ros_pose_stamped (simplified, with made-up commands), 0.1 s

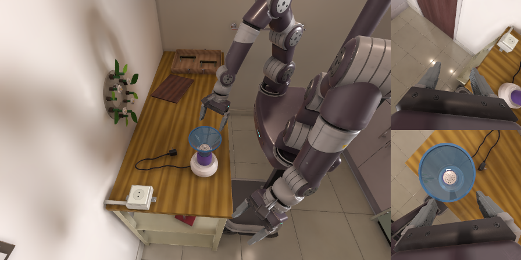R 348 3 270, 19 20 -96, 85 -52 6, 94. L 243 433 275, 49 29 -82, 50 -87 -1, 70. Base. Camera 367 609 897, 6 -66 -75, -100 -7 -1
right_pose: {position: {x: 0.3480, y: 0.0033, z: 0.2697}, orientation: {x: -0.862, y: -0.486, z: -0.134, w: 0.040}}
right_gripper: {position: 0.0940}
left_pose: {position: {x: 0.2426, y: 0.4331, z: 0.2751}, orientation: {x: -0.921, y: -0.246, z: -0.291, w: 0.083}}
left_gripper: {position: 0.0704}
base: {forward: 0.0000, left: 0.0000, turn_left: 0.000}

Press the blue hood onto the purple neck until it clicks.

right_pose: {position: {x: 0.3568, y: 0.0258, z: 0.2722}, orientation: {x: -0.853, y: -0.477, z: -0.188, w: 0.096}}
left_pose: {position: {x: 0.2414, y: 0.4323, z: 0.2759}, orientation: {x: -0.921, y: -0.245, z: -0.292, w: 0.083}}
